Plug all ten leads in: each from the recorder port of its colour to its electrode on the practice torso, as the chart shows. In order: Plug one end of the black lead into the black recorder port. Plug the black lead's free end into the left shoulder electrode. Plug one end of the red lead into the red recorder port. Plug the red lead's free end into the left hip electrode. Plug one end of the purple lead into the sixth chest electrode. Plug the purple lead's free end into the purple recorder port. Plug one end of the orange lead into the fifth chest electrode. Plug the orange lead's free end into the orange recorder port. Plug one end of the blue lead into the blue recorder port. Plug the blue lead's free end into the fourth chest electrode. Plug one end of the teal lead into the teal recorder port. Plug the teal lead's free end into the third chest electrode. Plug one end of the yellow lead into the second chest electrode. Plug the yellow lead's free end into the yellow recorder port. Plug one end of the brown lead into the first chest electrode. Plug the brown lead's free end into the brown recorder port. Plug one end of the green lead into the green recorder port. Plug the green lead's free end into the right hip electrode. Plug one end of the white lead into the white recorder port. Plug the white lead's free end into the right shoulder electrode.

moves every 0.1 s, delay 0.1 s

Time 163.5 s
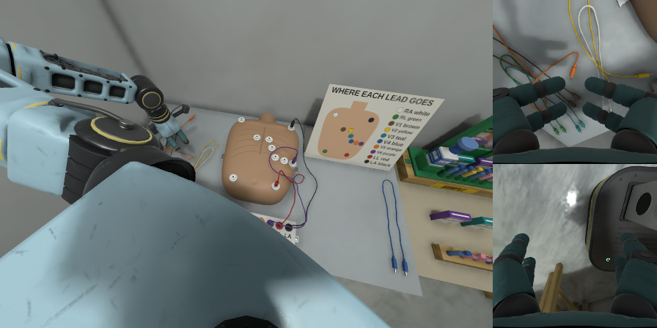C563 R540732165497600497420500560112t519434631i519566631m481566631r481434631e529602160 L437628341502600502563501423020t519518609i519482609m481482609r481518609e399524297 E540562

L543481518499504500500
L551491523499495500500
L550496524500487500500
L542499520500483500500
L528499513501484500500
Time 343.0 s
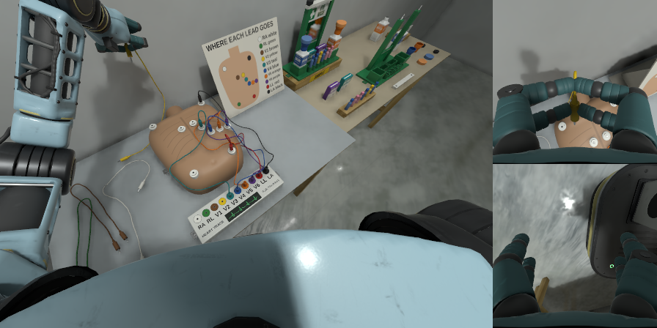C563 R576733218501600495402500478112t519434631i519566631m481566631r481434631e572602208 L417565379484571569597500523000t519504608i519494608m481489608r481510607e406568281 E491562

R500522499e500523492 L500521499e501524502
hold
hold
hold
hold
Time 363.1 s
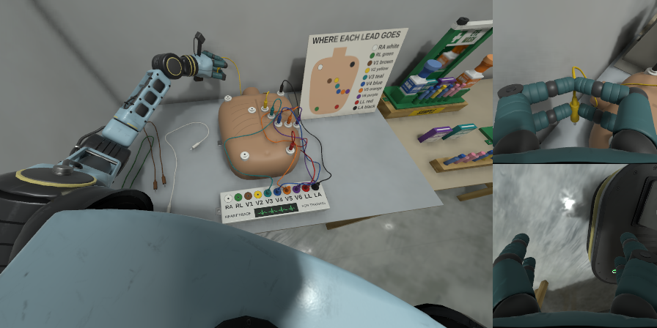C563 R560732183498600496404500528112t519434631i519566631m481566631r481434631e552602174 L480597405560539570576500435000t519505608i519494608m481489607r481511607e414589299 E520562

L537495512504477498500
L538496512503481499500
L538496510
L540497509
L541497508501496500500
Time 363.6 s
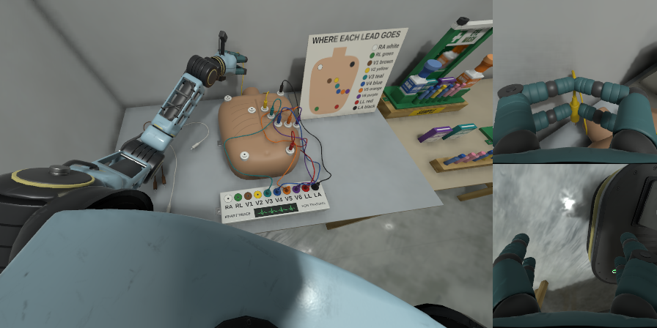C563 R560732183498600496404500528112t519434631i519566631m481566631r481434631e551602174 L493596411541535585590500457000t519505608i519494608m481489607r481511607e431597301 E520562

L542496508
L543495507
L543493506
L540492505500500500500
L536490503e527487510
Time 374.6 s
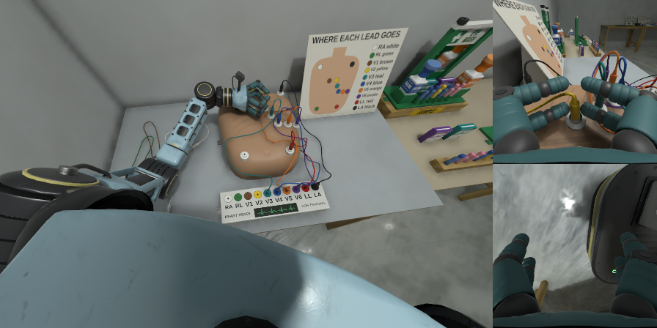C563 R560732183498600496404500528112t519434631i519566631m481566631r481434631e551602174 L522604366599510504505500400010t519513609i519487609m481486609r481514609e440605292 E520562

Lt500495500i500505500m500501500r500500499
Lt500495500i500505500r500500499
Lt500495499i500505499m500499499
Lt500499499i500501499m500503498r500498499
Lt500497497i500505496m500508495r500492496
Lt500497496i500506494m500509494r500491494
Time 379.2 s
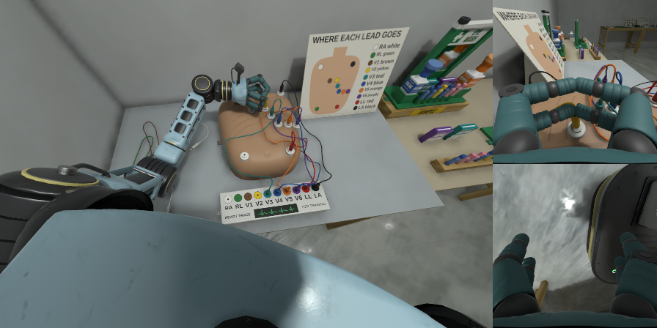C563 R560732182498600495404500528112t519434631i519566631m481566631r481434631e551602173 L522597365599510504504500400000t519505607i519495606m481493607r481506607e440605292 E520562

Lt500500498i500502497m500503497r500498497
Lt500509501i500492501m500493501r500507501
Lt500511501i500488502m500490502r500511502
Li500489503m500489503r500511503
Lt500505501m500489504r500507502
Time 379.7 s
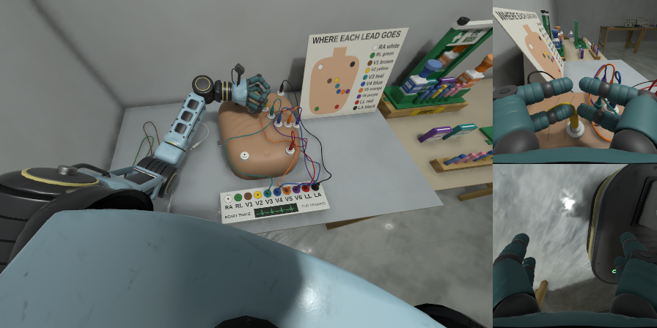C563 R560732183498600496404500528112t519434631i519566631m481566631r481434631e551602174 L522598365599510504504500400010t519514608i519488608m481489606r481513608e440605293 E520562

L500499500m500490504r500503501
Lm500490504
Lm500490504
hold
Lm500491504
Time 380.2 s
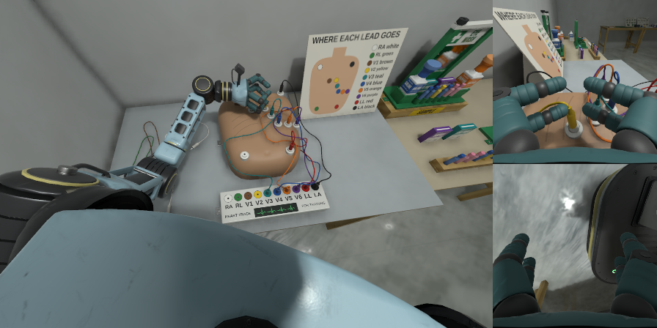C563 R560732183498600496404500528112t519434631i519566631m481566631r481434631e551602175 L522598365599510504505500400017t519517609i519483609m481484607r481517609e440605293 E520562

Lm500491505
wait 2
L501504502m500491505
L501510502
L501515503
L501518502m500494504
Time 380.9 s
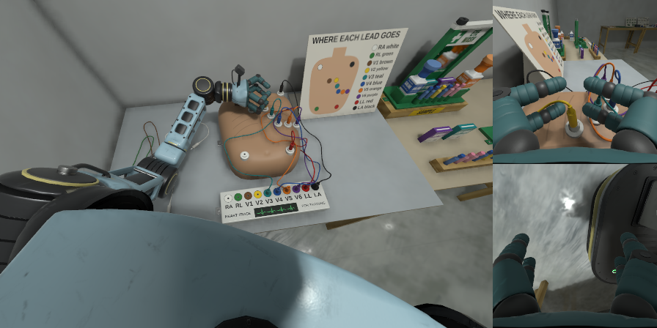C563 R560732183498600496404500528112t519434631i519566631m481566631r481434631e551602175 L522599366599510505505500400017t519517609i519483609m481479610r481517609e440605293 E520562

L501517501m500497502
L500515500m500500501
L500510500m500504498
Lm500507497
Lm500506497
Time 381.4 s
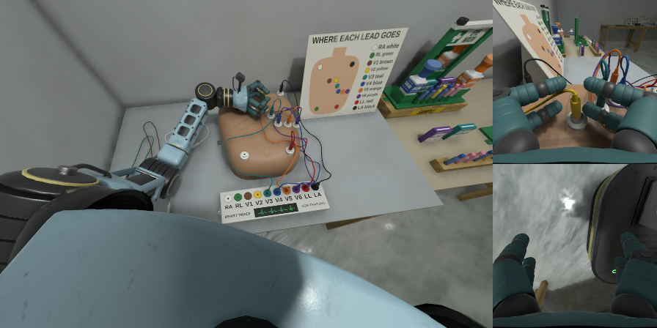C563 R560732183498600496404500528112t519434631i519566631m481566631r481434631e551602174 L522605366599510504504500400017t519517609i519483609m481477612r481517609e441605292 E520562

Lm500504498
Lt500495500i500505500m500507498r500495500
Lm500506499
Lt500495500i500505500m500506499r500495500
Lt500495500i500505500m500505500r500501500
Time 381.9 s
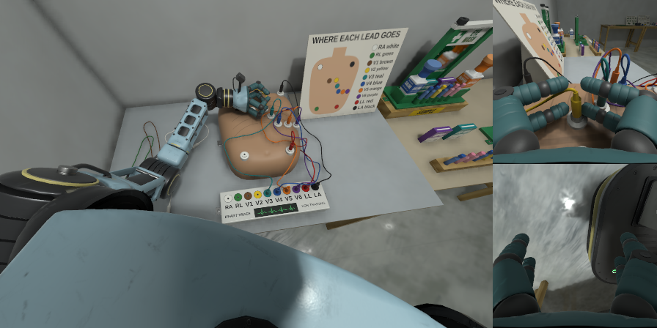C563 R560732183498600496404500528112t519434631i519566631m481566631r481434631e551602174 L522605366599510504504500400011t519513609i519486610m481486609r481515609e441605293 E520562

Lt500495500i500506499m500505500
Lt500495500i500506499m500505500
Lt500495500i500506499m500499500
Lt500495500i500506499m500499500
Lt500495500i500506499
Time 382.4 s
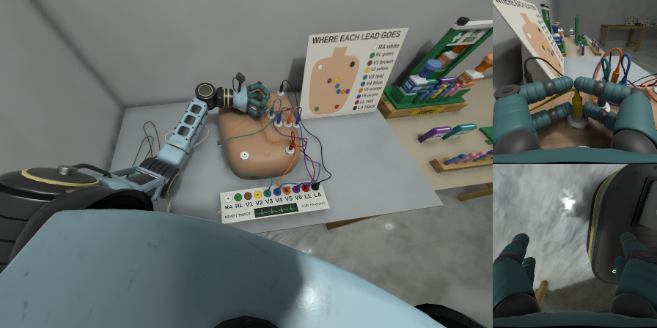C563 R560732183498600496404500528112t519434631i519566631m481566631r481434631e551602174 L522605366599510504504500400000t519506609i519491610m481490609r481517610e441605292 E520562

Lt500495500i500506499
Li500507498
Li500508498
Lt500498498i500506497
Lt500492493i500512490m500509494r500490494
Lt500487487i500519480m500517486r500482486
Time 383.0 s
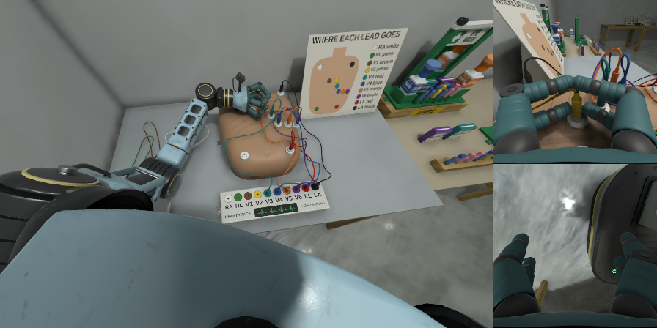C563 R560732183498600496404500528112t519434631i519566631m481566631r481434631e551602174 L522605366599511504504500400000t519504611i519492613m481489609r481516610e441605293 E520562

Lt500484483i500524472m500521479r500478479
Li500523474r500480481
Lt500485486m500519481
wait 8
L499499499
L499498499
L499496499
L499495499
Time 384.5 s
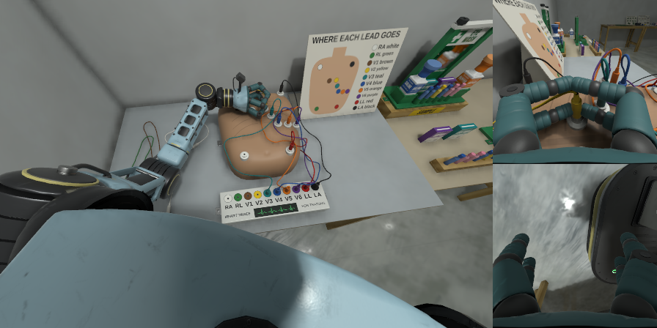C563 R560732183498600496404500528112t519434631i519566631m481566631r481434631e551602174 L522605366599511504505500400000t519502609i519493611m481492608r481513608e441605292 E520562

L499493499
L499492499
L499492499
L499493499
hold
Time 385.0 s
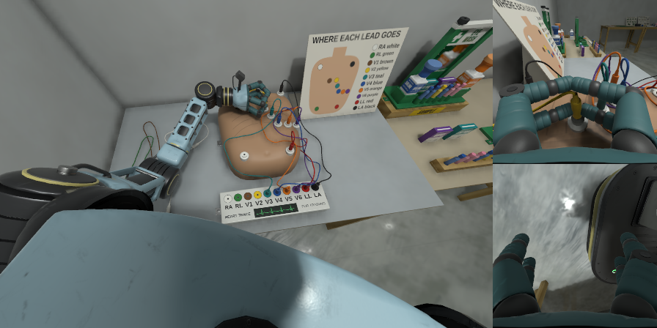C563 R560732183498600496404500528112t519434631i519566631m481566631r481434631e551602174 L522603366599510505505500400000t519502609i519493611m481492608r481513608e441605292 E520562

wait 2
Lr500481483
hold
L500498498
L500496498
L500491498
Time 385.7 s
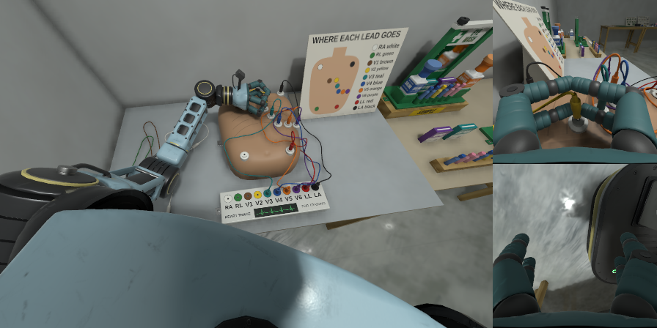C563 R560732183498600496404500528112t519434631i519566631m481566631r481434631e551602174 L522603367599510504504500400000t519502609i519493611m481492608r481513607e441605293 E520562

L500486499
L500481501
L501478504
L502476507
L502476510
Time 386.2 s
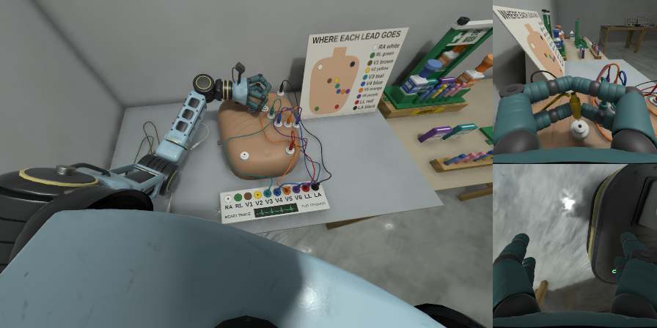C563 R560732183498600496404500528112t519434631i519566631m481566631r481434631e551602174 L522597368599510504504500400000t519502609i519493611m481491608r481513607e441604294 E520562

L502477513
L503478517r500481483
L503479521m500520480
L504480525
L504481527
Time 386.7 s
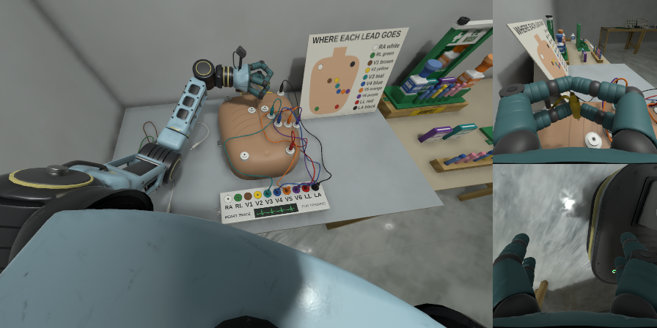C563 R560732182498600496404500528112t519434631i519566631m481566631r481434631e551602174 L523590374599510504504499400000t519502609i519493611m481491609r481512607e443599300 E520562

L504484527m500516484r500486488
L504488529m500514486
L503491530
L503492524
L502494515
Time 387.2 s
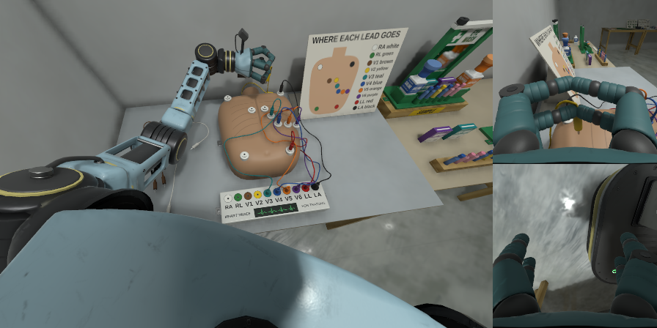C563 R560732183498600496404500528112t519434631i519566631m481566631r481434631e551602174 L525585386599510504504500400000t519502609i519493611m481496605r481509605e448589310 E520562

hold
hold
hold
hold
hold
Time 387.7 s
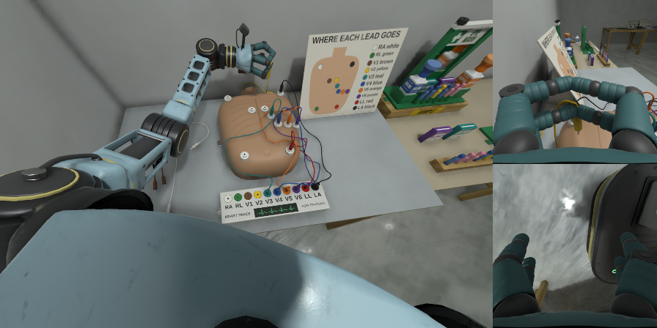C563 R560732183498600496404500528112t519434631i519566631m481566631r481434631e551602174 L525584389599510504504500400000t519502609i519493611m481496606r481509605e450585313 E520562

hold
L499498499
L499496500
L499494500
L500492501
L500492501
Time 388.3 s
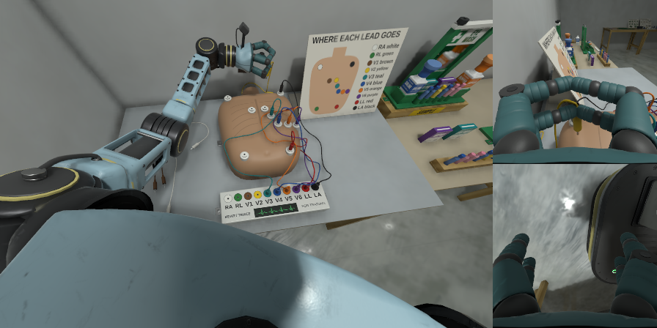C563 R560732183498600496404500528112t519434631i519566631m481566631r481434631e551602174 L525583389599511504505500400000t519502609i519493611m481496606r481509605e450585313 E520562

L500491501
L500492501
L500492501
L500492501
L500491501
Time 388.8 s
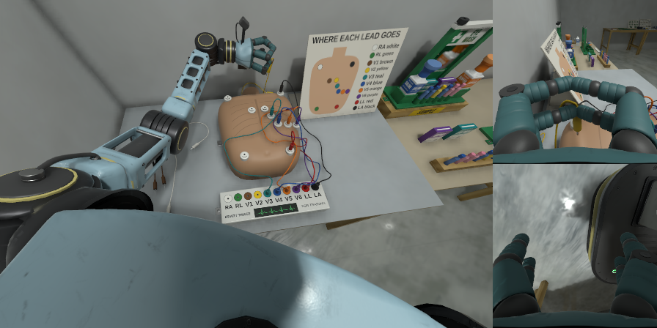C563 R560732183498600496404500528112t519434631i519566631m481566631r481434631e551602174 L525580390599511504505500400000t519502609i519493611m481496606r481509605e450583314 E520562

L500491501
L500491500
L500491500
L500490500
L500499498
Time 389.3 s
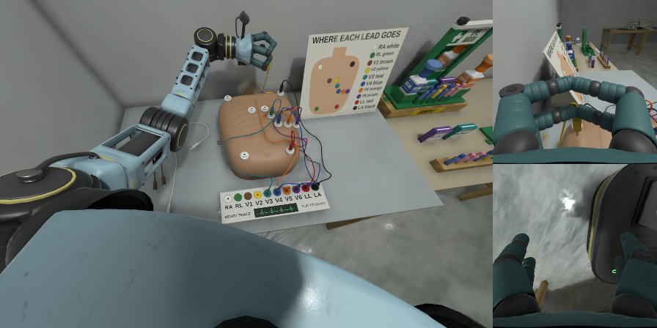C563 R560732183498600496404500528112t519434631i519566631m481566631r481434631e551602174 L525577390599511504505500400000t519502609i519493611m481496606r481509605e451582314 E520562

hold
hold
hold
hold
hold
